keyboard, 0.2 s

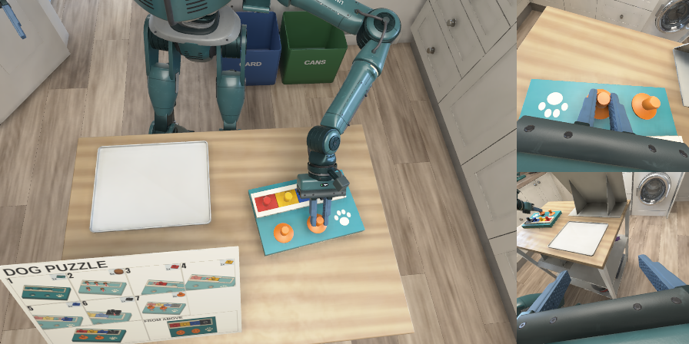R -582 633 595, 47 51 -72, -84 0 -55, 110. L 208 806 225, 6 69 -72, -100 -1 -9, 20. Base. Camera 876, 6 91 40, 100 -7 0

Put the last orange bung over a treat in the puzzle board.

L> f8 x20
